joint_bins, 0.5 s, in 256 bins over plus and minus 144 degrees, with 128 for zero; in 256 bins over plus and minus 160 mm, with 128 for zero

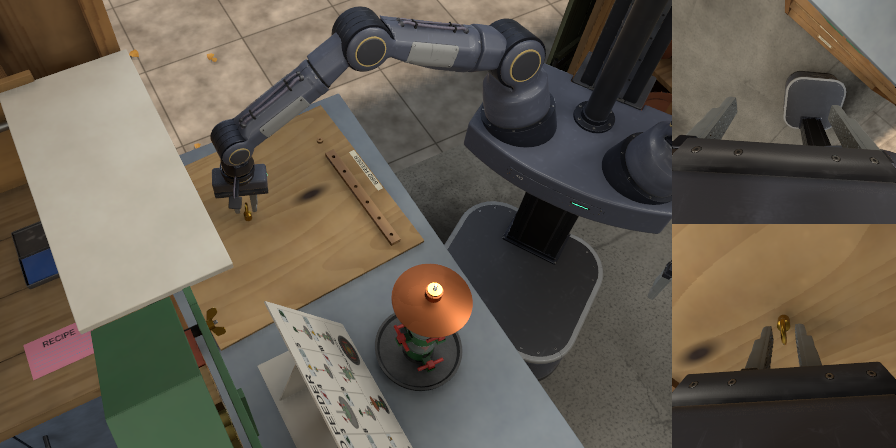R joints 35 57 -4 49 -14 62 -70, 527 -564 59, 0 0 -100, 62 -78 0, 26. L joints -8 12 -9 98 -19 70 5, 424 281 301, 0 0 -100, 0 -100 0, 110. Torso joints 585. Base. Camera 1114 30 1306, -45 -27 -85, -53 85 0

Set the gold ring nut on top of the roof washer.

128 129 128 127 128 127 128 0 128 128 128 128 128 128 128 255 128 128 128 128
